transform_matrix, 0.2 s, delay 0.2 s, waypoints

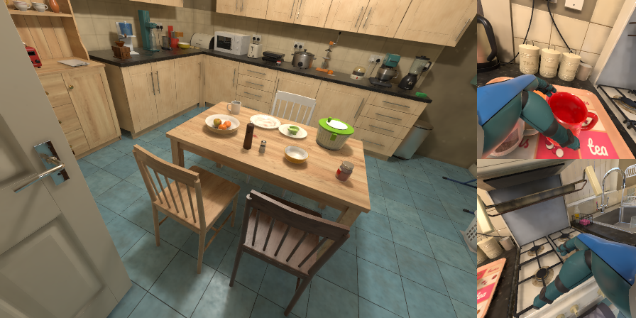R 478 -202 171, 39 73 -56, 88 -47 0, 96, tips 15 -12 123, 21 106 124, 4 106 125. L 604 295 101, 41 -67 -62, -86 -52 0, 96, tips 15 12 123, 22 -105 124, 4 -106 126. Base. Camera -1527 1387 525, -45 68 -58, 78 62 12
right matrix: 0.263 0.884 0.386 0.478 0.495 -0.467 0.733 -0.202 0.828 -0.001 -0.561 0.171; gripper: 0.096; thumb: 0.015 -0.012 0.123; index: 0.021 0.106 0.124; middle: 0.004 0.106 0.125
left matrix: 0.322 -0.855 0.406 0.604 -0.527 -0.518 -0.674 0.295 0.787 0.003 -0.617 0.101; gripper: 0.096; thumb: 0.015 0.012 0.123; index: 0.022 -0.105 0.124; middle: 0.004 -0.106 0.126
base: 0.000 0.000 0.000

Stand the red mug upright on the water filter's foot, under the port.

right matrix: 0.262 0.884 0.386 0.478 0.495 -0.467 0.733 -0.202 0.828 -0.001 -0.560 0.171
left matrix: 0.322 -0.854 0.408 0.611 -0.526 -0.520 -0.673 0.282 0.787 0.002 -0.617 0.088; index: 0.021 -0.105 0.124
base: 0.000 0.000 0.001
